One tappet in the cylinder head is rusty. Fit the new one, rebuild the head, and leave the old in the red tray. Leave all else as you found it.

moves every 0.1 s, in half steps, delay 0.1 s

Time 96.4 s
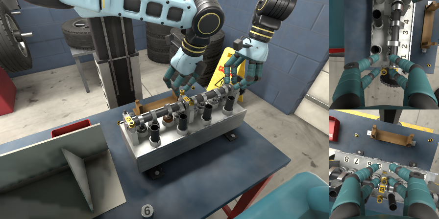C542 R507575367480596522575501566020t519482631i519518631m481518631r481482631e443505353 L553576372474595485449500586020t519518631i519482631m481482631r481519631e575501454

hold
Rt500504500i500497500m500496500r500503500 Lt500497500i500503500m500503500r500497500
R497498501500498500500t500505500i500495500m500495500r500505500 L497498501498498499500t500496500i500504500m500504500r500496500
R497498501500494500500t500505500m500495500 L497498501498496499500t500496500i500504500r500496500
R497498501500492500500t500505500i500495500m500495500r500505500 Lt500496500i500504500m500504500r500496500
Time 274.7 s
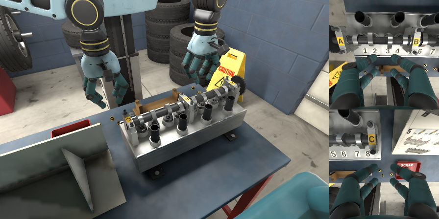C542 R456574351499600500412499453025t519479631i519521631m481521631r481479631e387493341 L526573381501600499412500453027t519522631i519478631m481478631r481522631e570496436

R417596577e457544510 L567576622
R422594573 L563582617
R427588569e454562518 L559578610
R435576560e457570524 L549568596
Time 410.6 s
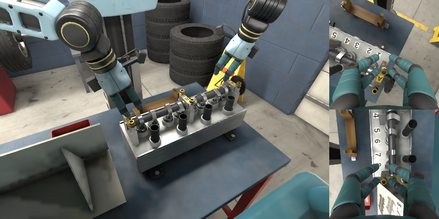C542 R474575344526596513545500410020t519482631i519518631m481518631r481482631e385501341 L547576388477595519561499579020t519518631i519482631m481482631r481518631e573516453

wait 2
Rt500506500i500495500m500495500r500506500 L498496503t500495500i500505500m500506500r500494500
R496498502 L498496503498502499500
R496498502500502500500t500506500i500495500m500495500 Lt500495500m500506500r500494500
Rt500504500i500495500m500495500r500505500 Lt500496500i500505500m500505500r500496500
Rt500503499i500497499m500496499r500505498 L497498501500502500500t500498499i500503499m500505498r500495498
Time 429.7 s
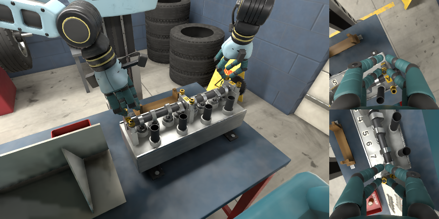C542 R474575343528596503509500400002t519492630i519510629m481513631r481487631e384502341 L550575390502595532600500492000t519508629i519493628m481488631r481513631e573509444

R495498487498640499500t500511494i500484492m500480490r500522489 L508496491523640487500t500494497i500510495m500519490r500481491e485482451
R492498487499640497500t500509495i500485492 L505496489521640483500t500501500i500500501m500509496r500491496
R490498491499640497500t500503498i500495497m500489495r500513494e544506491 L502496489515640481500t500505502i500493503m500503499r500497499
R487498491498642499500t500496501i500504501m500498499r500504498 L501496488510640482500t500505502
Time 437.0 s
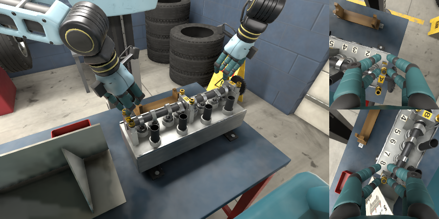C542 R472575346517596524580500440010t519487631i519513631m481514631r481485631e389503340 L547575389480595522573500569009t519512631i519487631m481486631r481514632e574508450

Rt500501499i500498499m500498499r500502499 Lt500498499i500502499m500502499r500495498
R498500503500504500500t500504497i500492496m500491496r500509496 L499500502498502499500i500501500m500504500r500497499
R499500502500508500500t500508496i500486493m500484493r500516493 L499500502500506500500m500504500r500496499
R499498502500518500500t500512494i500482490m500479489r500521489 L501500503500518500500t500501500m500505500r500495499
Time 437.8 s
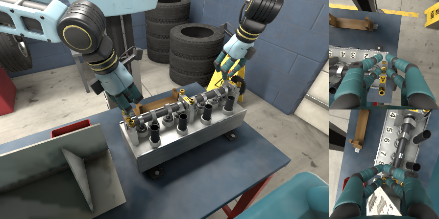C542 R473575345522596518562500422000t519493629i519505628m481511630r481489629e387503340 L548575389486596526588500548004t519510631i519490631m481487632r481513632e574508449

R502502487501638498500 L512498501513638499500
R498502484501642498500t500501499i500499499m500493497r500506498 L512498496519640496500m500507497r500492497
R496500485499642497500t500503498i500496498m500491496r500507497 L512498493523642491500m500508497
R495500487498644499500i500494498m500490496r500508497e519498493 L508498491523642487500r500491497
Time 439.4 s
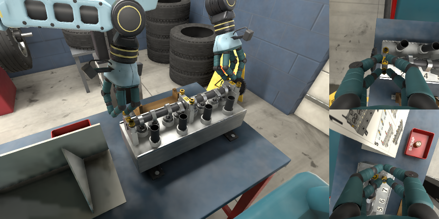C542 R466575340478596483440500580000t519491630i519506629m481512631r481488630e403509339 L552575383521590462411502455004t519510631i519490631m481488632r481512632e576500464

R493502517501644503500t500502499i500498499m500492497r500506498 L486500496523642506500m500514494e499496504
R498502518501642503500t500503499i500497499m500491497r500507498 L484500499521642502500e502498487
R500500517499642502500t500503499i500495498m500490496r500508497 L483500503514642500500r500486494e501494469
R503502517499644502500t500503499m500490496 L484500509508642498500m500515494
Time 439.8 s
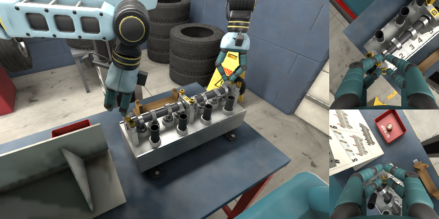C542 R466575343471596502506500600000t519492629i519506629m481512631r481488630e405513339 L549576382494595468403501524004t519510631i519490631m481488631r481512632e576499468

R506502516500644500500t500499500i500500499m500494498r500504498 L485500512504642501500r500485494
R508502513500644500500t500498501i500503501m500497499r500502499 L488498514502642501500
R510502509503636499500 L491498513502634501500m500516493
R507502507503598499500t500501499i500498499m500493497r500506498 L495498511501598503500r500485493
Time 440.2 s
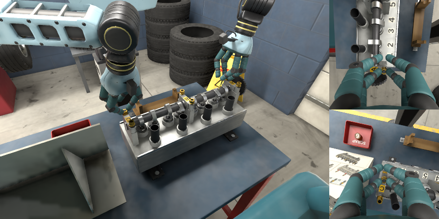C542 R467575346483596523582501557000t519491630i519507629m481512631r481488630e401516340 L547576384474596488459500591004t519510631i519490631m481488632r481512632e576498463

R504500505503556499500t500502499m500492497 Lm500517493r500484493
Rt500503498i500496498m500491496r500508497
Rt500502499i500497499m500491497 L498498503500506500500
Rt500501500i500499500m500493498r500506498 Lm500518492
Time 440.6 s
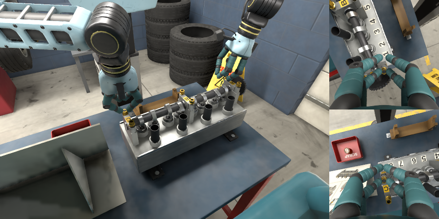C542 R469575346492596528596500527000t519492629i519506628m481511630r481488630e397517341 L546576385470595497490500600004t519510631i519490631m481488632r481512632e576499458

Rt500498501i500502501m500497499r500502499 Lr500483492
Lt500502500i500498500m500516492r500485492
Rt500498501i500503501m500498499r500501500 Lt500508500i500492500m500509493r500492493
Rt500495501i500506502m500501500r500499501 Lm500508493r500493494
R496502502500498500500t500492501i500510502m500505500r500495501 L497498501500498500500m500507494r500494494
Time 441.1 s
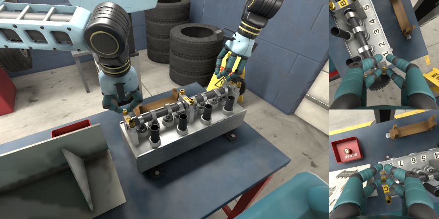C542 R469575346492596528596500526001t519490630i519507629m481512630r481487630e397517341 L546576385471596497491500600009t519513631i519488631m481488631r481512631e576499458

R496500502t500493501i500509502m500506501r500495501 Lm500506495r500495496
R497498501500496500500i500507501m500506501r500495501 L499494502500496500500m500506496r500496497
R497494501500494500500t500498500m500503500r500498500 L499492502498494499500m500504498r500497498
R497492501500482500500m500501500 L500490500500482500500m500503499r500498499
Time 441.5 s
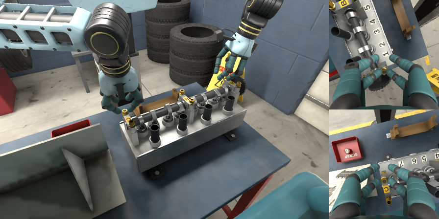C542 R468575346492596528596500527018t519483631i519517631m481517631r481483631e397517341 L546576385470595497490500599020t519518631i519482631m481488628r481513628e576499458

R494488501500466500500 L499488497500466500500m500500501r500500501e499490509
R491488499500436500500 L502488494500434500500m500498502r500505503
R489488495500402500500 L504490491501402498500m500493503r500507503
R488490492500378500500 L505492489500378500500m500493503r500506503
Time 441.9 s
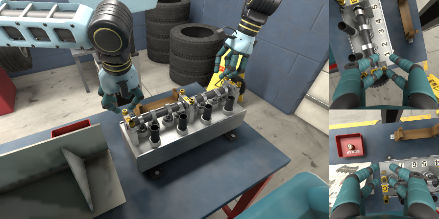C542 R468574346487596527590500544021t519482631i519519631m481518631r481482631e399517340 L546574385472596492473500596020t519518631i519482631m481489628r481512628e576498461

R490494491500364500500 L507494490500366500500m500494502
R492498487500360500500 L510496492493360503500r500502501
R493498486499360502500e522476496 L512496496487358505500e498502535
R496498485497360501500e515474496 L512496501478358504500
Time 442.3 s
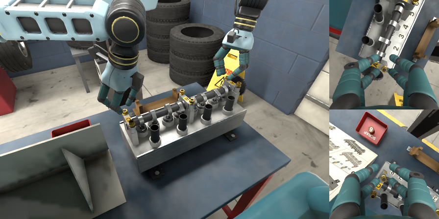C542 R466573344473596512539499592021t519482631i519519631m481518631r481482631e404514340 L548573382484596476416500555020t519518631i519482631m481483631r481518631e576498466

R497498486499358502500e505476496 L511494505474358502500
R502498487500358500500e491476496 L507494507473358497500
R504500486500358500500 L506494509472358491500
R508500488500358500500 L504496508476358489500
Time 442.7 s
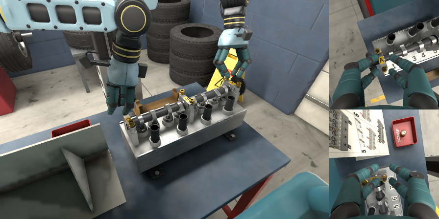C542 R466573341473596489461500592021t519482631i519519631m481518631r481482631e405510339 L551573383509592462402501478020t519518631i519482631m481482631r481518631e575499470

R509500490500358500500 L503496507482358488500
R512498493500360500500 L502496508488358489500
R512498496500360500500 L499496509496358492500e481510364
R513498502500360500500 L498496511499358494500e472516377
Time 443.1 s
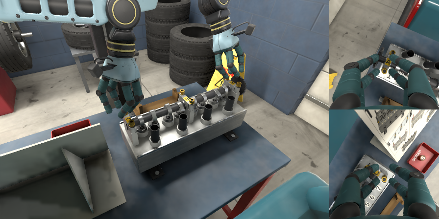C542 R468573339489596473407500536021t519482631i519519631m481518631r481482631e400507339 L553573384542587473447499415020t519518631i519482631m481482631r481518631e575500455

R514498505500358500500 L495496511502358497500e467518391
R514498507501358498500 L494498513502356504500e474524424
R512500511501358498500 L493500514497358512500e483524457
R511498512499358497500 L493500514490358518500e495520489
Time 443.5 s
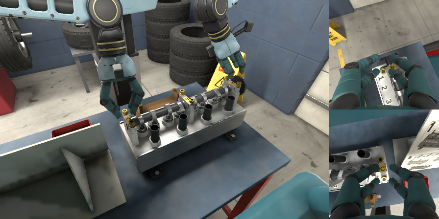C542 R471573339511596474409499459021t519482631i519519631m481518631r481482631e391504339 L554572386549586511524499403020t519518631i519482631m481482631r481518631e571503438

R509498516499358497500 L492502516485358519500
R506498516501358498500 L491500513480358515500
R503498517501360498500 L489502512477360513500
R500500517501360498500 L487502508478360507500
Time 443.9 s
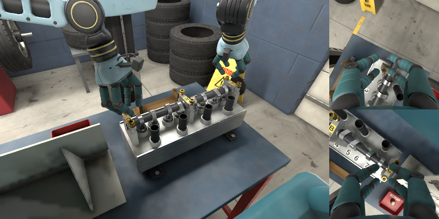C542 R473573341526596487457500410021t519482631i519519631m481518631r481482631e384503341 L552573389525591533581499442020t519518631i519482631m481482631r481518631e571506439

R498502518501360498500e509498497 L485506504484360502500
R494506516501368498500 L484508502491368499500
R494512513501382498500 L487512498496382499500
R493512510501410498500 L491512499497410501500
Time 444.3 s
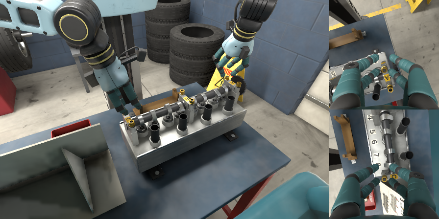C542 R473573344526596512542500409021t519482631i519519631m481518631r481482631e384503341 L549574389493595529596499526020t519518631i519482631m481482631r481518631e573508446

R494510508501440498500 L494508498499440502500
R496504507500466500500 L494504501500468500500
hold
hold
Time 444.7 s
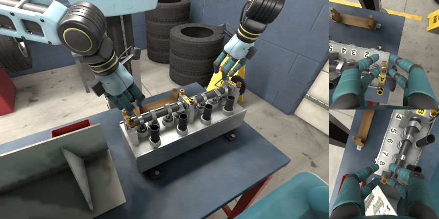C542 R472575346519596522575500434021t519482631i519519631m481518631r481482631e387505340 L548576389481596523577500563020t519518631i519482631m481482631r481518631e574509450

L499500502
hold
hold
R499500502500498500500t500504500i500494500m500495500r500505500 L499498502500506500500t500496500i500505500m500504500r500495500
L499498502500510500500
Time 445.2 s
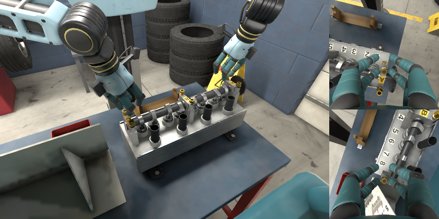C542 R472575346518596523577500436021t519482631i519519631m481518631r481482631e388505340 L548576389481596523576500565020t519518631i519482631m481482631r481518631e574509450

Rt500504500m500495500r500505500 L499498502500512500500t500496500i500505500m500504500r500495500
Rt500504500i500495500m500495500r500505500 Lt500496500i500505500m500504500r500495500
Rt500504500 Lt500496500i500504500m500504500r500499500
Rt500501499i500496498m500496498r500504498 Lt500501500i500501500m500501500r500498499
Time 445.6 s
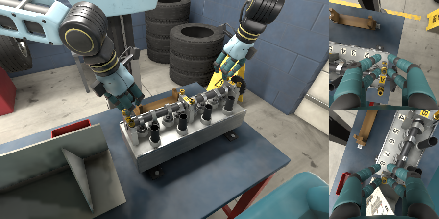C542 R472575346518596523578500437010t519486631i519513631m481514631r481487631e388505340 L548576389482596524580500561010t519514631i519487631m481486631r481514631e574509449

R497498501500504500500t500505497i500490495m500489495r500511495 L499500502500504500500t500498498i500506497m500506497r500492496
R497500501500508500500t500509495i500483491m500481491r500519491 L501500503500508500500t500492496i500514493m500514493r500483492
R500498500500518500500t500511494i500481489m500478488r500522488 L501500503500518500500t500486494i500521489m500522489r500476488
R501500498500534500500t500507497i500489494m500481491r500518491 L502498504500534500500t500489495
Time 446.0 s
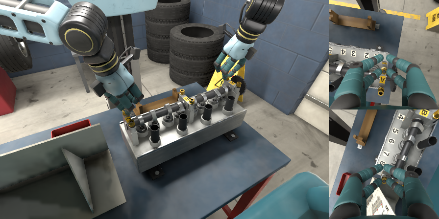C542 R472575346518596523577500436000t519492628i519504628m481512631r481488631e388505340 L548576389483595524581500559000t519510629i519494629m481488630r481512631e574509449

R502500494500570500500t500500501i500499500m500491497r500508497 L505498503498570499500t500494498i500510495m500518492r500481491e496494478
R502504489500604500500t500496502i500505502m500501501r500499501 L509500504500604500500t500501501i500500499m500508497r500490497
R502504487500630500500 L512498501509630501500t500505502i500494502m500502499r500497499
R500506486501640498500e491494503 L511498498518640498500
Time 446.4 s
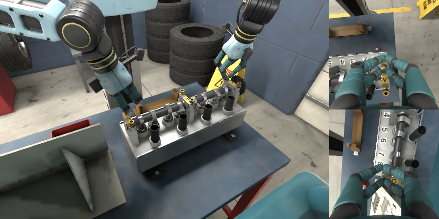C542 R473575345524596515552500415000t519490629i519505628m481506629r481493628e385504341 L549576390491596528595500530000t519508629i519496628m481488630r481512631e573509447

R498506484501646498500t500504498i500494497m500494497r500506497 L512496493523644494500t500501500i500499500m500507498r500492497e483488443
R494506484499646497500t500506498i500492496m500492497r500508497 L508496491525644488500t500493496i500510495m500516493r500483492e482484444
R490504486498646499500t500507497i500491496m500491496r500509496 L505496489524644482500t500488494i500518491m500522489r500476488e486478457
R489504488498648499500t500502499i500496499m500494498r500506498 L502496489519644479500i500515492
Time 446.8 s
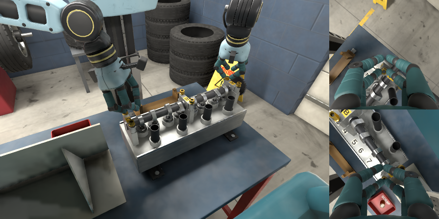C542 R474575341527596493476500403000t519491629i519504628m481507628r481493628e384503341 L552575389519592534588500452000t519510629i519494628m481488630r481512631e571507439

R485506490498648499500t500497501i500504502m500501501r500499501 L501496488512646482500t500494498i500509496m500518492r500481491
R484506492498648499500 L499498490507646486500t500501501i500499500m500508497r500490496
R482506495498648499500 L498498492503644492500t500505502i500493503m500502499r500497499
R481506499498646499500t500505498i500493497m500494497r500507497 L497498491501642496500i500493502
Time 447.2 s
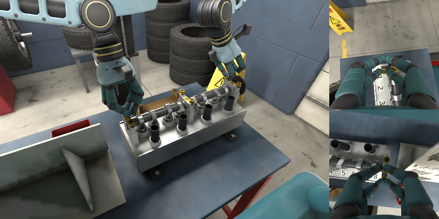C542 R472575339514596475412500452000t519490629i519506629m481506629r481493629e391505339 L554575387549587512525500403000t519509628i519497627m481488630r481511631e571504438

R482506502497646501500t500511496i500484492m500486493r500515493 L496498492501634498500t500501500i500499500m500507497r500492497e527482603
R482506505499646502500t500511495i500483491m500484491r500517491 L494498494500626500500t500493497i500510495m500516493r500483492e522486611
R484506509499646502500t500507497i500489494m500487493r500514493e537516498 L494500494504614505500t500487494i500518490m500523489r500477488e514486608
R485506512499646502500t500499500i500499499m500496498r500505498e544524503 L494500494506604509500i500515492m500522489r500477488e504488602
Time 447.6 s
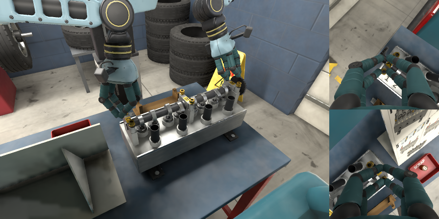C542 R468575339492596473405501531000t519492628i519503628m481506629r481493629e399508339 L553575384545586475451501413000t519510629i519494628m481488630r481512631e575501452

R488506514499640502500t500495502i500505502m500502501r500499501e537522503 L494500494510594509500t500494498i500509496m500517492r500481491
R490506515498630503500e528528505 L493500496510586509500t500501501i500499501m500508497r500490496
R493506514501618503500i500504501m500501501e517524504 L493502496512576508500t500506502i500493503m500502500r500497499
R496506514501608503500t500505498i500494497m500493498r500507498 L495502497510570507500m500502499
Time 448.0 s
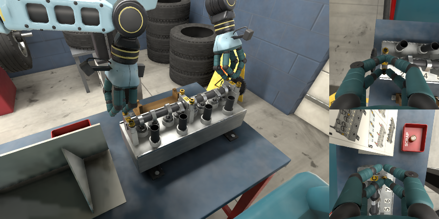C542 R466575341475596487455500589002t519489630i519507629m481507629r481493628e404511339 L552575383522589461412501453000t519509628i519496627m481488630r481511631e576499466

R497506512502596501500t500511495i500484492m500485493r500515493 L494500498511566505500t500501500i500499500m500507497r500492497
R499506512499588502500t500512494i500482490m500483491r500517491 L494500498511564502500t500492497i500510495m500516493r500483492
R499506512499578502500t500507497i500490494m500486493r500514493 L494500498512562501500t500487494i500518490m500522489r500476488
R501506510499572502500t500499500i500500499m500495498r500505498 L494500498512562501500i500515492r500477488
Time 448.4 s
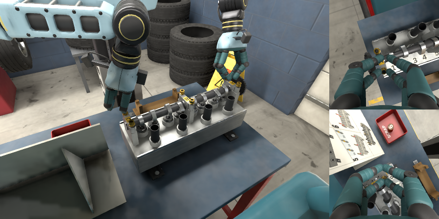C542 R466575343472596503510500600000t519492628i519503627m481507629r481494629e405514340 L550575382504592462401500490000t519510629i519494628m481487630r481512631e575499470

R502506508502568501500t500495501i500506502m500501500r500499500 L493502500512562501500t500495498i500509496m500518492r500481491
R502506508502566501500 L493502500510562499500t500502501i500499501m500508497r500491496
R502506508502566501500t500499500i500501500m500498499r500502499 L492502502509560497500t500506503i500493503m500502500r500497499
R503506507500564500500t500508497i500490495m500489495r500511495 L492502502507560497500t500505502e500490476
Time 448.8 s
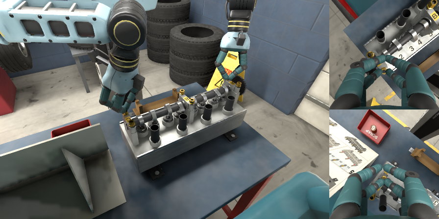C542 R466575344474596513547500588003t519488629i519507628m481507628r481493629e404516340 L549575382492595468403500524000t519509628i519496627m481488630r481511631e576498468

R503506507500562500500t500513495i500482491m500483491r500518491 L492502502504558498500t500501500i500499500m500506498r500492497
R503506507500562500500i500485492 L493500503503560499500t500492496i500510495m500516493r500483492
R504506505502562501500t500503499i500495498m500491496r500510496 L492500504503558499500t500487494i500518490m500522488r500476487
R504506505502560501500t500496502i500505503m500500501r500500501 L492502504500560500500i500515492m500522489
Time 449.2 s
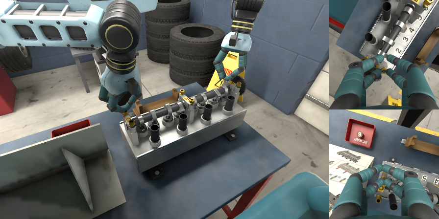C542 R467575346481596521575501566000t519492628i519503627m481507628r481493629e401518340 L548576383484596475416500555000t519511629i519494628m481488630r481512631e576497465

R504506505503560499500t500495502i500506503m500501501r500499501 L494502506500560500500t500495498i500508496m500516492r500481491
R504506505503558499500i500505502 L494506506500560500500t500502501i500498501m500503499r500496499
R502506504503542499500t500504498i500495497m500493497r500507497 L494506506500560500500t500506502i500493503m500498501r500501501
R501506503502524501500t500511495i500485491m500485492r500516492 L496506507500556500500t500505502r500501501
